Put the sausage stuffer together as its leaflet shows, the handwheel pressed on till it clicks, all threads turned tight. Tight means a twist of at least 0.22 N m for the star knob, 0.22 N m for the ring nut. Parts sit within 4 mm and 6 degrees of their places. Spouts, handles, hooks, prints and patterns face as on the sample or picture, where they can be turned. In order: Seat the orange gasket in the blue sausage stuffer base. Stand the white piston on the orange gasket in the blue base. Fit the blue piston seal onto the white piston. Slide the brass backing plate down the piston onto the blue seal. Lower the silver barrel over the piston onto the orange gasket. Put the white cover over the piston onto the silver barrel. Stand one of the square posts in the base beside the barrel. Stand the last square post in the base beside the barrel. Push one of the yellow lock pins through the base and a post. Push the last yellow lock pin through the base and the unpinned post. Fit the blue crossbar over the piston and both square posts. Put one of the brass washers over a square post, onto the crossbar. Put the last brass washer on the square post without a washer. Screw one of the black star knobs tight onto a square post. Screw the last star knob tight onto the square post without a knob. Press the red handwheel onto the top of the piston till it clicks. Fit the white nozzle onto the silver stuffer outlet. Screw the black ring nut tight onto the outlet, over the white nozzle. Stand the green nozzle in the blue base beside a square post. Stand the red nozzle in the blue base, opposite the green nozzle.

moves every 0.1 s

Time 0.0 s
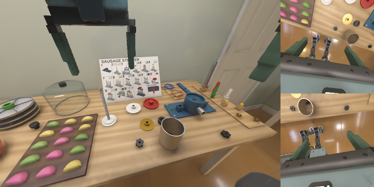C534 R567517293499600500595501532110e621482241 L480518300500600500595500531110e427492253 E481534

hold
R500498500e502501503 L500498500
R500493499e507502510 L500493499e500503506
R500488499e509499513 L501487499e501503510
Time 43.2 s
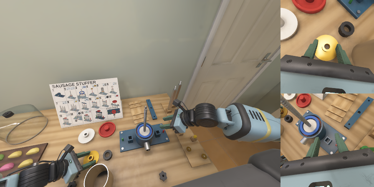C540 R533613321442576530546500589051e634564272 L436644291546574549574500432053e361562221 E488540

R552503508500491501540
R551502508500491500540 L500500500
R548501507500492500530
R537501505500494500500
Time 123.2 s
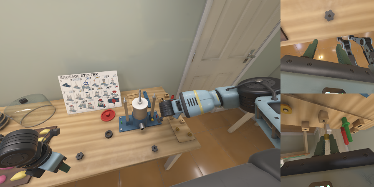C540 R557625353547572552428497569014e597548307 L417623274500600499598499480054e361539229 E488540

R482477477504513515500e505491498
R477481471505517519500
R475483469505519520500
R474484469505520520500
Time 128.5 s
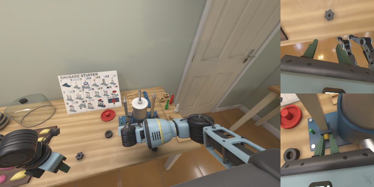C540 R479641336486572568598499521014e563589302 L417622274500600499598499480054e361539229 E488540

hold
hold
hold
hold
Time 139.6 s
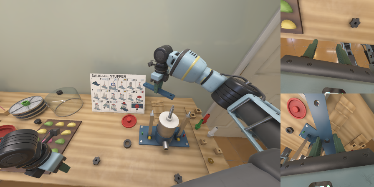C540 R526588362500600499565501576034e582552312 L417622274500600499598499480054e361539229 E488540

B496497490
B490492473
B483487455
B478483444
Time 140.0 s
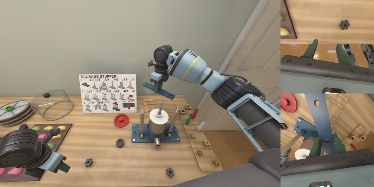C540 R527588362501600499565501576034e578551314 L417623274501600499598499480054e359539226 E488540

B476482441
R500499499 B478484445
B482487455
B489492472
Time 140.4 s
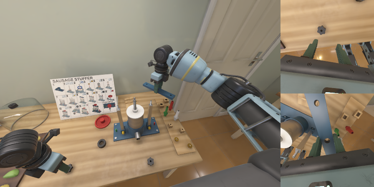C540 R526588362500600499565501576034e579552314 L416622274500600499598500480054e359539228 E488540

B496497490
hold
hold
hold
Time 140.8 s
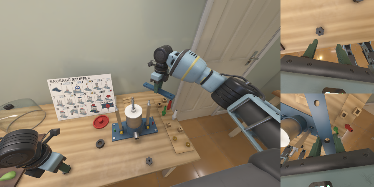C540 R526588362501600499565501576034e582552312 L417623274501600499598499480054e361539229 E488540

hold
hold
hold
hold
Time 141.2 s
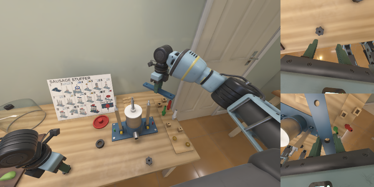C540 R526588362500600499565501576034e582552312 L417622274500600499598499480054e361539229 E488540

R497494498500497500500e500493500
R494487495500494500500e500486501
R488476490500488500500e498477501
R483468485500482500500e495472501
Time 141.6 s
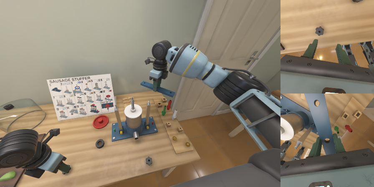C540 R523581359501600499554501584034e581546312 L417622274500600499598499480054e361540229 E488540

R477462481500478500500e492466500
R472467477500477500500e488465500
R468474473500476500500e485474500
R464481469500475500500e484480499
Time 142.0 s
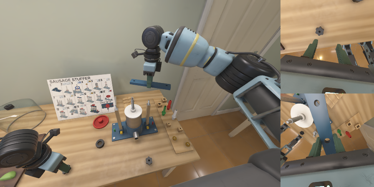C540 R510568348501600499521501598034e576533313 L417622274500600499598499480054e361539229 E488540

R461492467500476500500e480485500
R459497466500476500500e478491500
R462501468500478500500e476497501
R467503473500481500500e477501501
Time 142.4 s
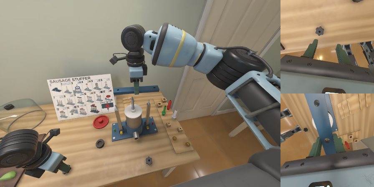C540 R494568334501600500486500599034e567528313 L417622274500600499598499480054e361539229 E488540

R480507483499488501500e487504501
R493509494
R500506500
R501502500500500500500
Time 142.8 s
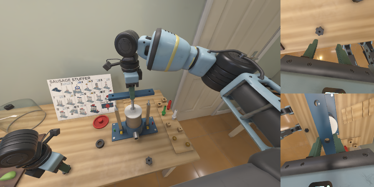C540 R490571331500600499479501598034e563530313 L417623274500600499598499480054e361539229 E488540

hold
hold
R501501500
R501504500501501499500
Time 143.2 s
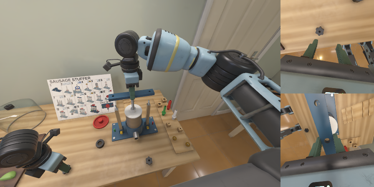C540 R490571331501600499479501598034e564530313 L417623274500600499598499480054e361539229 E488540

R500507500
R500507499
R500506499
R500505500
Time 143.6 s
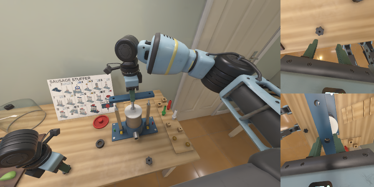C540 R490575331501600500480500598034e564532313 L417623274500600499598499480054e361539229 E488540

R500503500
R500501500
hold
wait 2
R500501500500499501500
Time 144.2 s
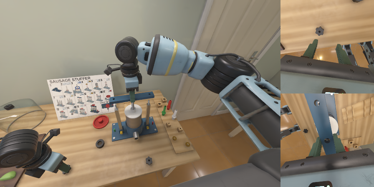C540 R490576331501600500479500598034e564533314 L417623274500600499598499480054e361539229 E488540

R500503500
R500504500
R500504500
R500504499
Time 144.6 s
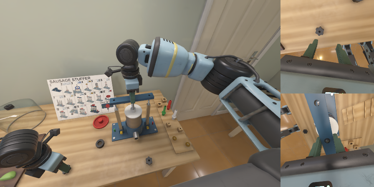C540 R490578331500600500479500598034e564534314 L417623274500600499598499480054e361539229 E488540

R500504499
R500504500
R500505500
R500505500
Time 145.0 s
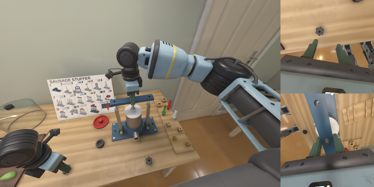C540 R490580331500600500479500598034e565535314 L417623274500600499598499480054e361539229 E488540

R500504500
R500504500
R500503500
R500502500
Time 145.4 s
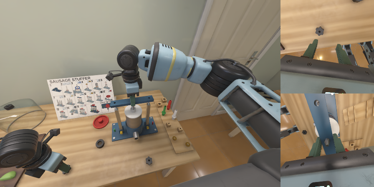C540 R490582331500600500479500598034e565536314 L417623274500600499598499480054e361539229 E488540

hold
hold
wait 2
R500501500499500500500
R500503500
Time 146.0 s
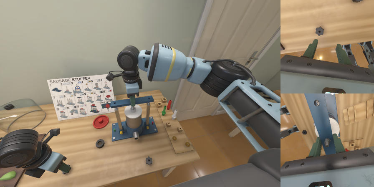C540 R490583331500600499479501598034e565537314 L417623274500600499598499480054e361539229 E488540

R500503500
R500503500
R500503500
R500502500
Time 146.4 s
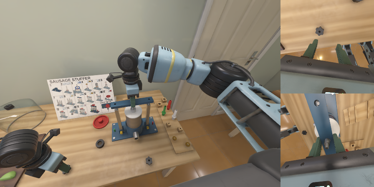C540 R490584331500600499479501598034e565538314 L417623274500600499598499480054e361539229 E488540

hold
hold
hold
R500504499
R500509499
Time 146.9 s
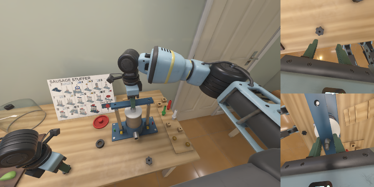C540 R490586331501600499479501598034e565538314 L417623274500600499598499480054e361539229 E488540

R500511500
R500509500e501501500
R500506500
hold
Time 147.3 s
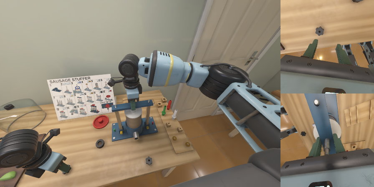C540 R490589331500600499479501598034e565540314 L417623274500600499598499480054e361539229 E488540

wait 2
R500500500
R500502500
R500503500
R500504500
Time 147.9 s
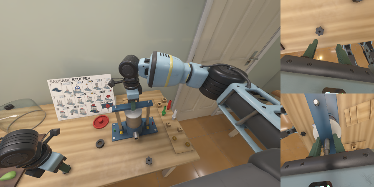C540 R490590331501600499479501598034e565540314 L417623274500600499598499480054e361539229 E488540

R500505500
R500507500
R500509500
R500500501500500500500
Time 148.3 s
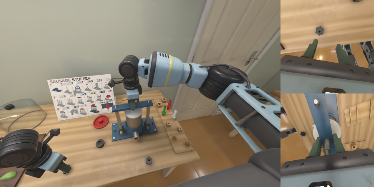C540 R490590331501600499479501598034e565540315 L417623274500600499598499480054e361540229 E488540

R500500500
hold
hold
hold
hold
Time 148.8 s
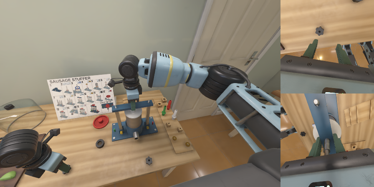C540 R490590331501600499479501598034e565540314 L417623274500600499598499480054e361539229 E488540

R500500500500500500516
hold
hold
hold
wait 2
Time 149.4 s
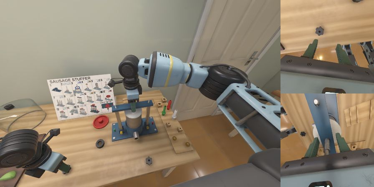C540 R490590331501600499479501598050e565540314 L417623274500600499598499480054e361539229 E488540

R500493500
R500484500
R500474500
R501468500
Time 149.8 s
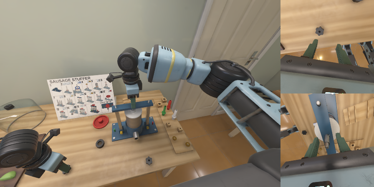C540 R490582331501600499479501598050e565537314 L417623274500600499598499480054e361539229 E488540

R506466502500501500500
R514468505500503500495
R528473509500505500500e520485497
R541477512500506500500e533487495
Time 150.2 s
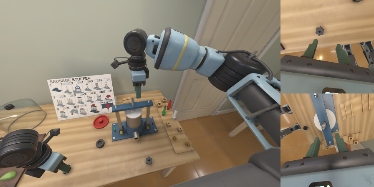C540 R499569334501600500484501599045e569531313 L417623274501600499598499480054e361540229 E488540

R550483510500507500500e542493493
R554488505499508500500e547491489
R556492496500508500500e552490484
R556497488500508500500e552496481
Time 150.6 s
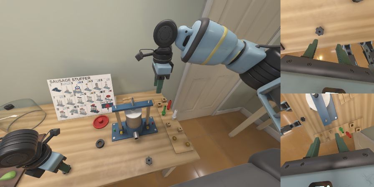C540 R523564335500600500496500600045e590527308 L417623274501600499598499480054e361540229 E488540

R555504483500508499500e551504479
R550512482499508499500e547511478
R543522482499508500500e543515477
R536530483500508500500
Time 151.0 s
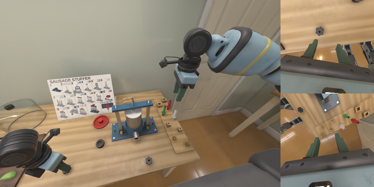C540 R543571327500600500508500600045e611530299 L417623274501600499598499480054e361539229 E488540

R529543483499507499500
R524549483500507499500
R522553483500507500500
R521554483500508500500
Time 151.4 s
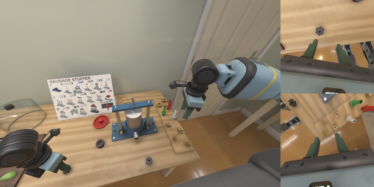C540 R554593319501600500519500598045e623540290 L417623274501600499598499480054e361539229 E488540

R520553483500508500500
R521554484500507500500
R521554484500507500500
R520553483500507500500
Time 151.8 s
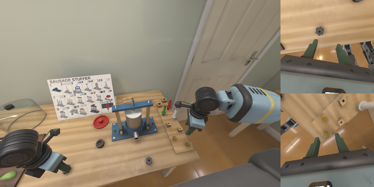C540 R563617312501600499530500595045e631549281 L417623274501600499598499480054e361539229 E488540

R519550484500506500500
R517545486500506500500
R513533490500505500500
R508519494500503500500
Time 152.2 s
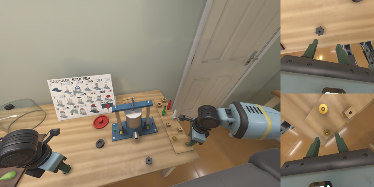C540 R569633307501600499538501593045e634554274 L417623274500600499598499480054e361539229 E488540

R504509497
hold
hold
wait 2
R499506500
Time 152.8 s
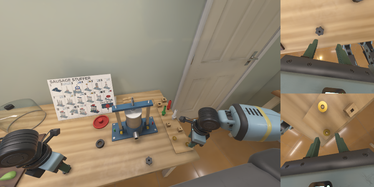C540 R570635306501600499538501593045e635555274 L417623274500600499598499480054e361539229 E488540

R498513500e496502506
R498518500
R499519500
R500516499
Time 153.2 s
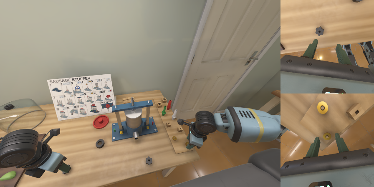C540 R569642306501600499538501593045e633556276 L417623274500600499598499480054e361539229 E488540

R500510500
R500505500
hold
hold
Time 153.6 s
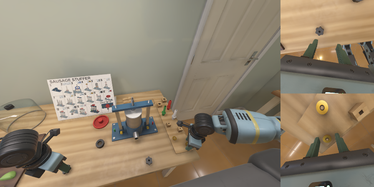C540 R569645306501600499538501593045e633557276 L417623274500600499598499480054e361539229 E488540

hold
R500500500500500500472
hold
hold
hold
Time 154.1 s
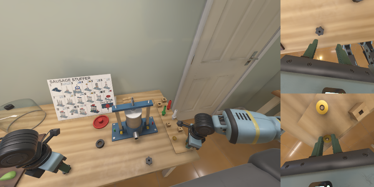C540 R569645306501600499538500593024e633557276 L417623274500600499598499480054e361539229 E488540

hold
hold
R500500500500500500493
R500500500500500500504
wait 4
R500490500 L492512503e498510496
R499479501 L484524506e498516495
R492468507 L481529505
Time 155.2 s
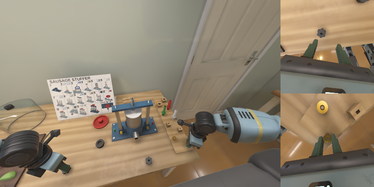C540 R569640306501600499538500593023e633556276 L413628276501600499598499480054e360543228 E488540

R486460514500501500500 L483526506501501500500
R480455519499502500500 L489516504
R476454523
R475455525500502500500e481486526 L500500500
